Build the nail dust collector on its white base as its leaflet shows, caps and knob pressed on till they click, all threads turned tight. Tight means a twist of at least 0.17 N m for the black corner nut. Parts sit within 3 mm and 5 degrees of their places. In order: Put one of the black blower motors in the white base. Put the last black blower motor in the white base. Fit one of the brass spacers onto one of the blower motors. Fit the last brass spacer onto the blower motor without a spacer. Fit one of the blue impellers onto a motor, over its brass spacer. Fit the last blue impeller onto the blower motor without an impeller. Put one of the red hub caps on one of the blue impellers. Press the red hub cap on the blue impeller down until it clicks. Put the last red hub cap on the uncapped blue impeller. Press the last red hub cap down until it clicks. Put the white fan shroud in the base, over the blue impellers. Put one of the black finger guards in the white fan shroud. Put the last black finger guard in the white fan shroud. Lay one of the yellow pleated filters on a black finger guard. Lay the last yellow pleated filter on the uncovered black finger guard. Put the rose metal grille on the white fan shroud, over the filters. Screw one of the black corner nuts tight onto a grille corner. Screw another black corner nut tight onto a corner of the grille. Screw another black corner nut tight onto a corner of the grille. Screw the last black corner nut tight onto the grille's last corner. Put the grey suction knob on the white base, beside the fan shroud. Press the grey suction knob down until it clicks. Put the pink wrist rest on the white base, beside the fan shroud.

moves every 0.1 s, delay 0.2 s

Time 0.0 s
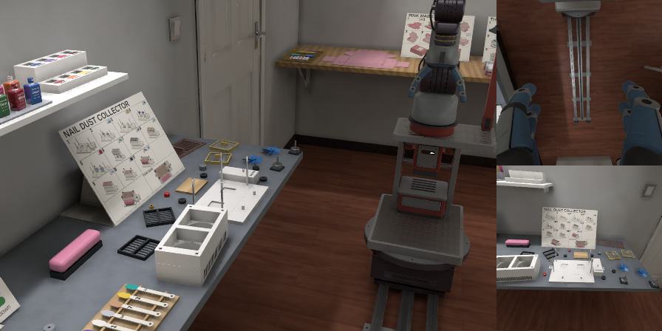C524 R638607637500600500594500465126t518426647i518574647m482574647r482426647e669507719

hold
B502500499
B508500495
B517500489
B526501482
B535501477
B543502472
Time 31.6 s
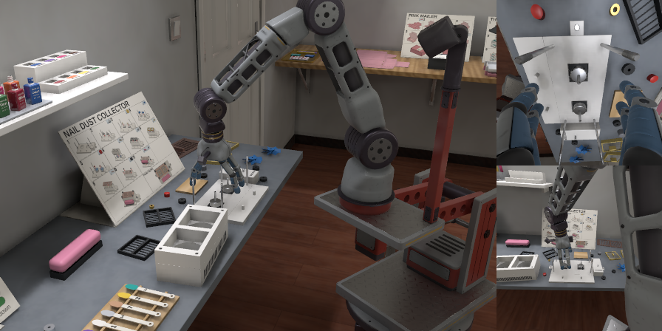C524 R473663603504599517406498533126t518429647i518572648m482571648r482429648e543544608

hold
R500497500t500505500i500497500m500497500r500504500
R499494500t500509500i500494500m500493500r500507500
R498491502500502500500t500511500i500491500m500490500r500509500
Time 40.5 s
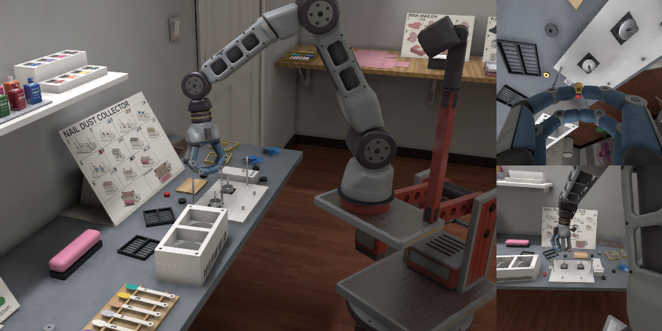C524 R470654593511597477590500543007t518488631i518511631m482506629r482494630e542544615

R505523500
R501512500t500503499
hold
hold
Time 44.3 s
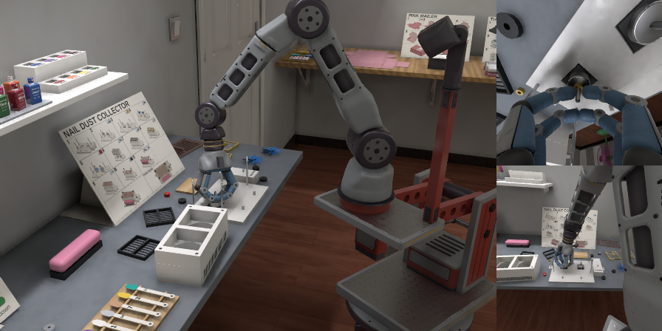C524 R474675594507596473590505543008t518488630i518512631m482506630r482493630e536547615

Rt500503499m500498499
Rt500501500i500498500m500499500r500501500
Rt500499500i500500501m500500501r500500501
Ri500501500m500501500r500499500
hold
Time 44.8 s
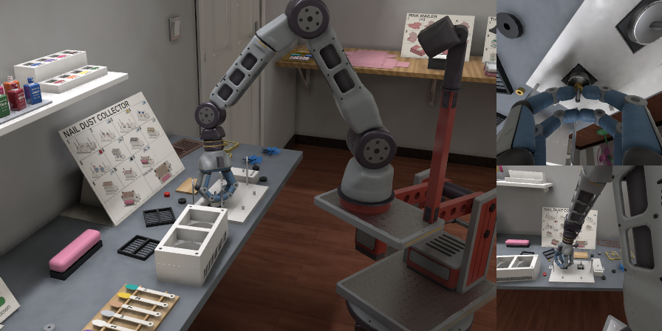C524 R474675594507596473590505543008t518488631i518512631m482507630r482493630e536547615

Rt500499500i500502500m500501499r500499499
Rt500496500i500504500m500507500r500494500
Rt500493500i500507499m500510500r500490500
Rm500510500r500490500
Rt500497500
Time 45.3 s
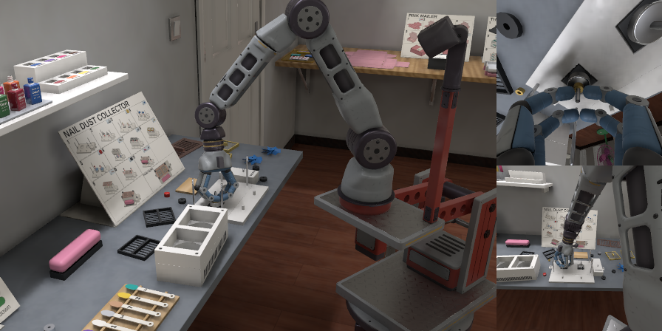C524 R474675594507596473590505543012t518486630i518514631m482509630r482491630e536548615

Ri500501500
hold
hold
hold
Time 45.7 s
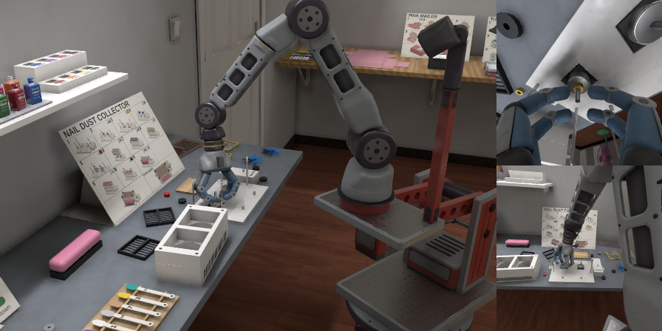C524 R474675594507596473590505543023t518480630i518519630m482519630r482481630e536548615

R499491500
R499481500
R500466500
R499456499500497500500
R493449496500486500500
R486452491500473499500
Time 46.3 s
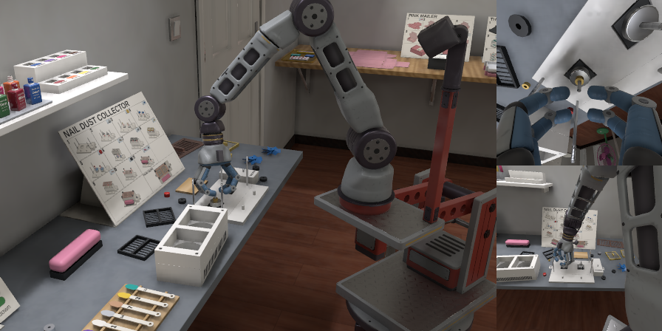C524 R474668594507596473590505543023t518480630i518519630m482519630r482481630e540545615

R480464487500462498500
R477478486500456497500
R477486485500454497500
R477488485500453497500
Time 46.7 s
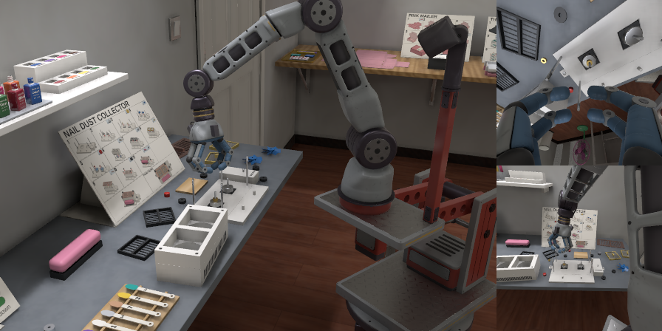C524 R470649592515596477572505569023t518480630i518519630m482519630r482481630e542544614

R478488484501453497500
R477492484501454498500
R479505485501455498500
R481523486502459498500
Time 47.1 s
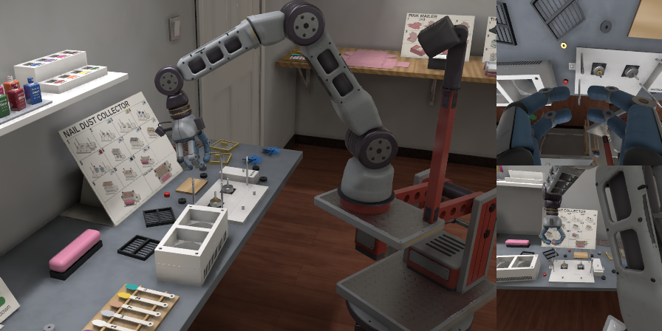C524 R461644586529595493517502599023t518480630i518519630m482519630r482481630e530552607

R487544490502471499500
R493557495500485500500
R498561500500495500500
R500555500
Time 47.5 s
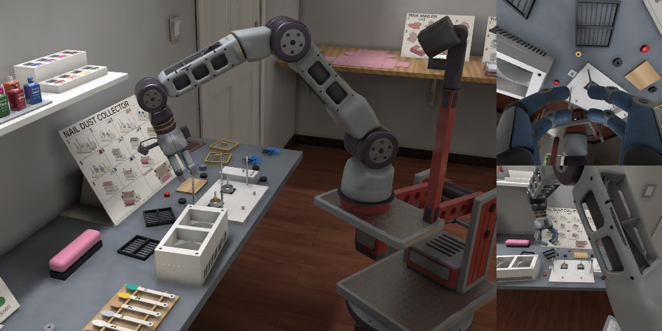C524 R454651581530595512463500593023t518480630i518519630m482519630r482481630e520561598

R501541499500500501500
R500528500
R500513500
hold
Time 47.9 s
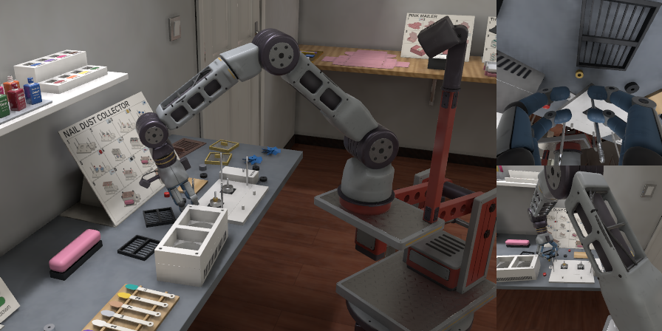C524 R453673581530594514459500591023t518480630i518519630m482519630r482481630e513568596

R500500500
hold
hold
R501501501
R502502502
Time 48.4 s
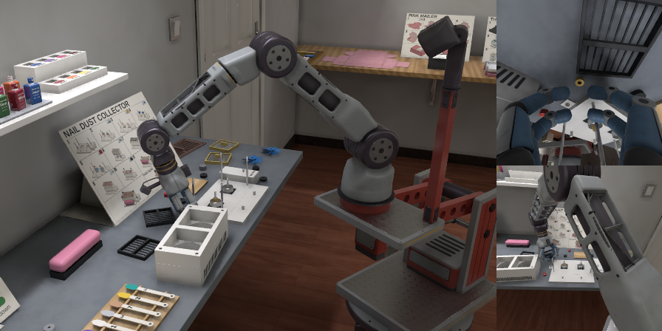C524 R453676581529595513459500591023t518480630i518519630m482519630r482481630e512569596

R502504502
R501505501
R500506500
R500505500
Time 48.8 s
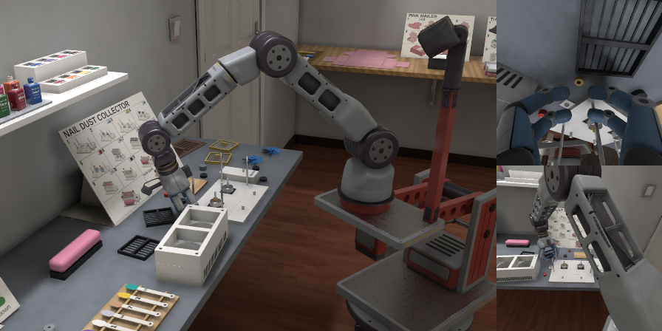C524 R454677582529595513459500591023t518480630i518519630m482519630r482481630e512569596

R500505500
R500505500
R500506500
R500506500
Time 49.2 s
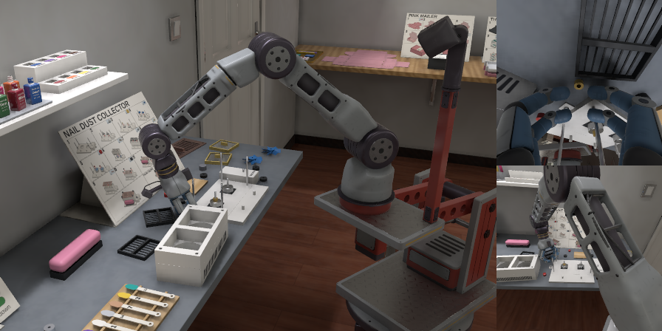C524 R454680582529595513459500591023t518480630i518519630m482519630r482481630e512570596

R500504500
R500502500
hold
hold
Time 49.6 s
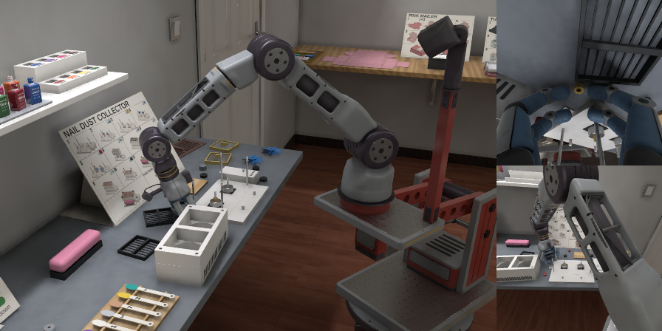C524 R454681582529595513459500591023t518480630i518519630m482519630r482481630e511571595

Rt500505500i500497500m500497500r500503500
Rt500506500i500495500m500496500r500504500
Rt500505500m500496500r500504500
Rt500503500i500495500m500496500r500504500
Rt500502500i500495500m500496500r500504500
Rt500503500i500495500m500496500r500504500
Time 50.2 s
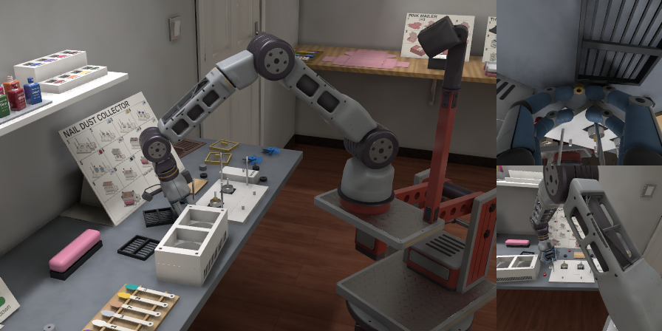C524 R454682582529595513459500591013t518486630i518515630m482516630r482484630e511571595

Rt500498500i500501500m500496501r500504501
Ri500501500m500496501r500504501
Rm500495500r500505500
Rm500495500r500505500
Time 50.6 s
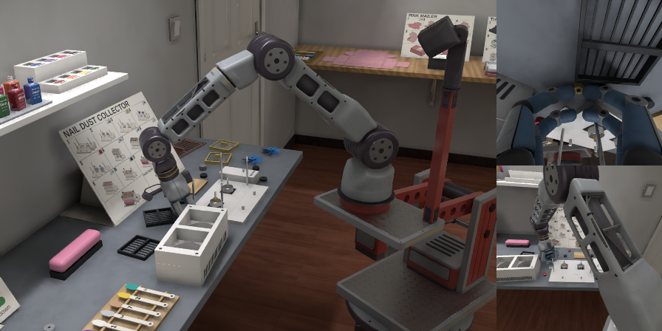C524 R454681582529595513459500591009t518487631i518512631m482511630r482489630e511570595

Rt500502500i500498499m500499499r500502499
Rt500505498i500494497m500496497r500504497
Rt500504500i500497500m500497500r500503500
Rt500501500i500499500m500499500r500501500
Rt500503499i500496498m500496498r500504498
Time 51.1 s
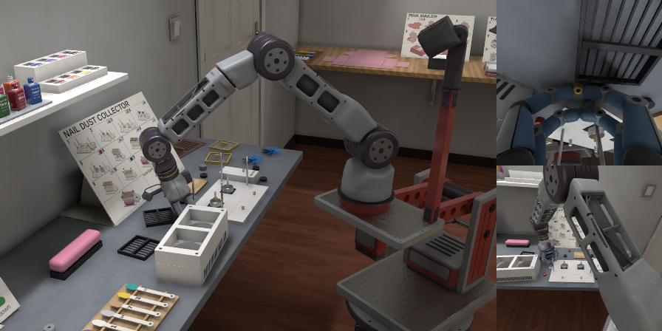C524 R454682582529595513459500591008t518487630i518511630m482507630r482494630e511571595

Rt500503498i500495497m500495496r500505496
Rt500504498i500494498m500494497r500506497
hold
hold
R500493500i500495497
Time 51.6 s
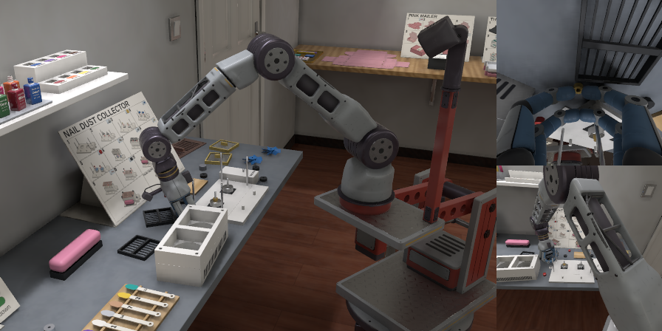C524 R454681582529595513459500591008t518488630i518511630m482506630r482494630e511570595

R500484500
R500469500m500495497r500505497
R500458500t500503498i500497498m500497498r500503498
R499446500
R500441500500499499500
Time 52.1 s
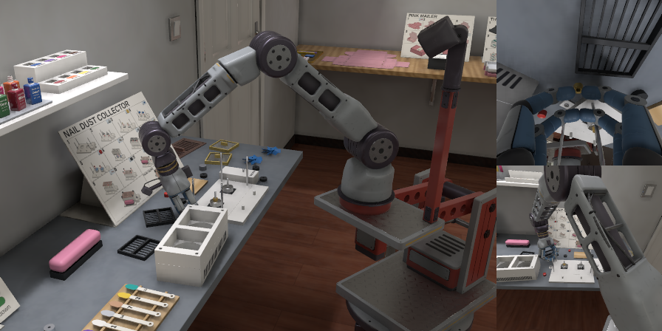C524 R454675582529595513459500591008t518488631i518511630m482506630r482494631e513568596

R502438503500498499500t500502499
R506440509500495500500
R514451523500489500500i500496498m500496498r500504498
R522467537500482500500t500503499i500495498m500495498r500505498
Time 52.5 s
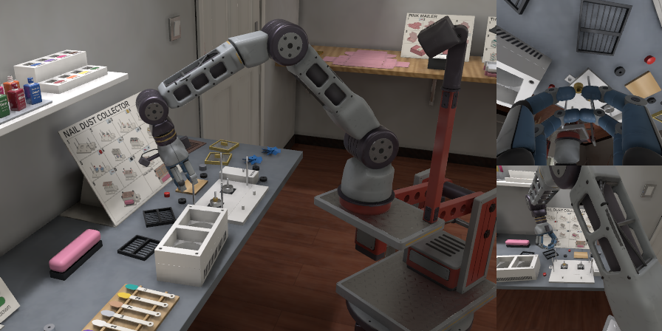C524 R454653582529595514458500591008t518488630i518511630m482506630r482494631e520560598

R529489547500477499500i500496499m500496498r500504498
R531505551500475500500
R531519550501475500500
R530526549501476500500
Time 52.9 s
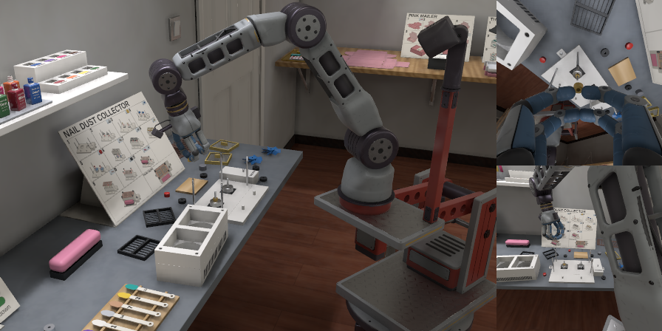C524 R462638595525595519439500579007t518488631i518511631m482506631r482494631e533550605

R528534545500477500500
R527537542500479500500i500495497r500505498
R523536536500481500500t500503498m500495497r500505497
R519533530500485500500t500504498i500493496m500494497r500506497
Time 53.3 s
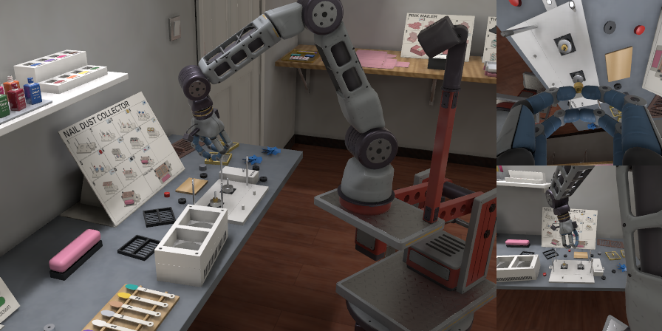C524 R473648615517595527416500555007t518488631i518511631m482506631r482494631e544544611

R513527520500490500500
R508520511501494500500
R503511504r500506497
Rt500503498i500495497m500495498r500505498
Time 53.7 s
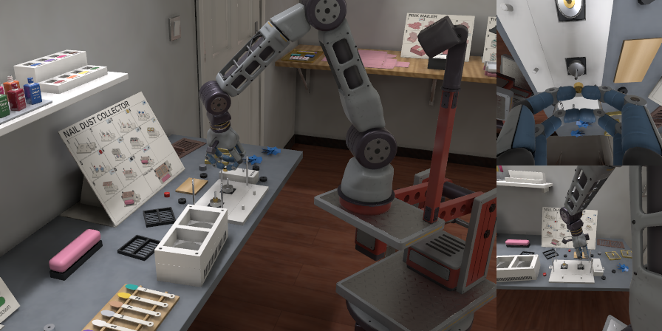C524 R481662627512595530407500536007t518488631i518511631m482506631r482494631e546542615

Rm500496498r500504498
R499500500
hold
R500501500
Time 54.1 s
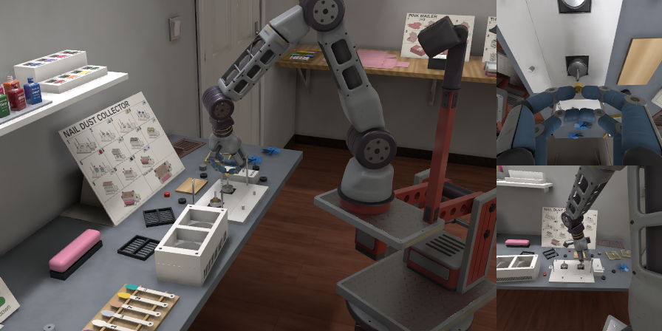C524 R482665628511595531406500534007t518488631i518511631m482506631r482494631e545543615

R500502498499500499500
R500503497
hold
R500502500
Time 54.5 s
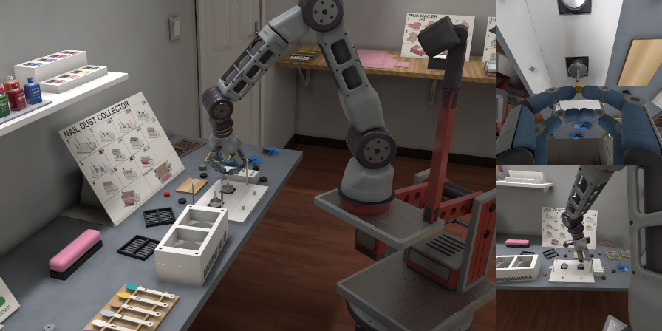C524 R482665628511595530406501534007t518488631i518511631m482506631r482494631e545543615

R500503500
R500504500
R500504500
R500504500
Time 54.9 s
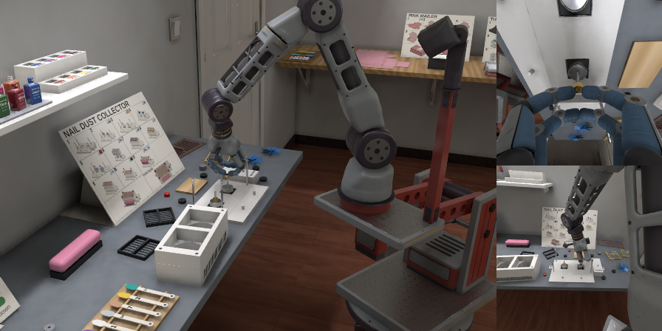C524 R482666628512595530406501534007t518488631i518511631m482506631r482494631e544543615

R500504500
R500505500
R500506500
R500506500
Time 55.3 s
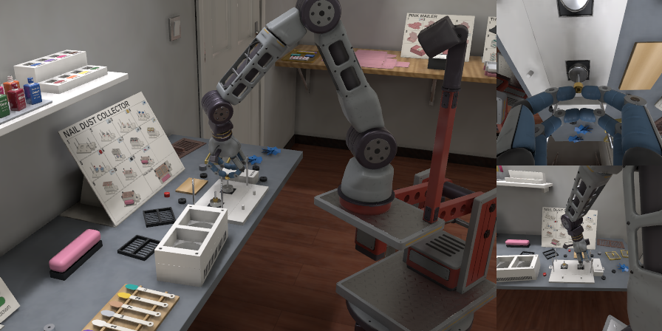C524 R482668628512595530406501534007t518488631i518511631m482506631r482494631e543544615

R500505500
R500505500
R500505500
R500506500
